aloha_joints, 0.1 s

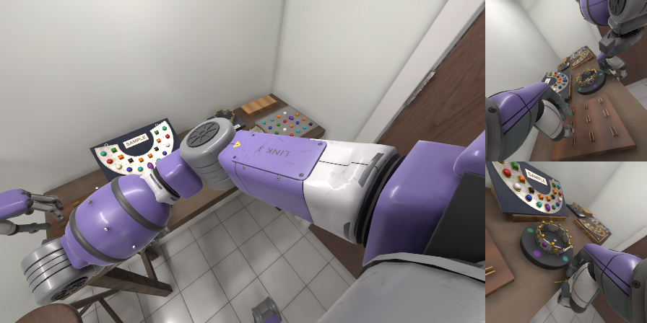R joints 93 -8 -105 82 55 -111 158, 403 69 -4, 1 -1 -100, 45 -89 2, 5, tips 18 32 106, 18 62 108, 7 43 75, -10 40 66. L joints 83 58 -68 78 121 -56 -72, 538 245 74, 7 -19 -98, -31 93 -20, 16, tips 15 -31 124, 24 -61 125, 6 -62 125, -10 -40 66. Torso joints 432. Base. Head -34 52. Camera 149 -42 508, 51 -34 -79, -56 -83 0
[1.452, 1.009, -1.194, 1.353, 2.115, -0.982, -1.257, 0.16, 0.015, -0.031, 0.124, 0.024, -0.061, 0.125, 0.006, -0.062, 0.125, -0.010, -0.040, 0.066, 1.619, -0.144, -1.839, 1.429, 0.955, -1.946, 2.764, 0.05, 0.018, 0.032, 0.106, 0.018, 0.062, 0.108, 0.007, 0.043, 0.075, -0.010, 0.040, 0.066, 0.432, 0.000, 0.000, 0.000, -0.590, 0.903]

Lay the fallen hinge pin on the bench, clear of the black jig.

[1.451, 1.008, -1.195, 1.352, 2.115, -0.982, -1.258, 0.16, 0.015, -0.031, 0.124, 0.024, -0.062, 0.126, 0.006, -0.062, 0.125, -0.010, -0.040, 0.066, 1.608, -0.142, -1.830, 1.426, 0.940, -1.952, 2.757, 0.06, 0.018, 0.032, 0.106, 0.018, 0.062, 0.108, 0.007, 0.043, 0.075, -0.010, 0.040, 0.065, 0.432, 0.000, 0.000, 0.000, -0.590, 0.903]
